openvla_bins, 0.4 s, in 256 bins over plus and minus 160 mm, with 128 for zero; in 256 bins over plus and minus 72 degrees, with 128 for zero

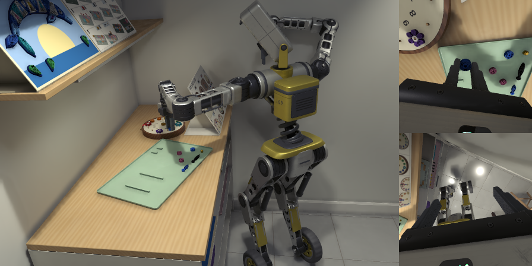R 407 -404 1953, 7 90 44, 90 -25 36, 110. L -143 -29 1737, 7 90 43, 69 27 -67, 23. Base. Camera 823, -7 -90 -44

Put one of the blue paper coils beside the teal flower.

128 128 128 128 128 128 255 132 101 198 128 128 128 49 128 128 128
